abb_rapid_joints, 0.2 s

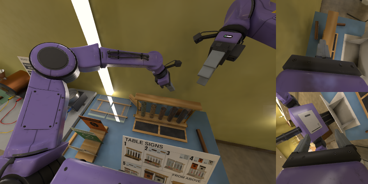R joints 139 32 58 75 108 156 -75, 401 -142 1288, -64 35 -69, 56 -40 -72, 82. L joints 128 11 55 83 -10 -50 144, 536 -97 1098, 8 -61 -79, -100 -4 -7, 0. Torso joints 759. Base. Camera 128 17 1475, 67 14 -73, 20 -98 0
T_ROB_R: MoveAbsJ [139.2,32.4,58.0,75.2,107.6,156.2,-74.7], vmax, fine, tool0;
T_ROB_R: g_MoveTo 82.0;
T_ROB_L: MoveAbsJ [127.6,11.3,55.2,83.2,-9.7,-49.5,143.7], vmax, fine, tool0;
T_ROB_L: g_MoveTo 0.0;
Set_torso [759.3];
Set_base [0.0,0.0,0.0];

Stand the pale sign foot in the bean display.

T_ROB_R: MoveAbsJ [139.3,32.4,58.0,75.4,107.8,156.0,-74.4], vmax, fine, tool0;
T_ROB_L: MoveAbsJ [127.8,11.4,55.2,83.2,-9.6,-49.5,143.7], vmax, fine, tool0;
Set_base [0.1,0.0,0.0];
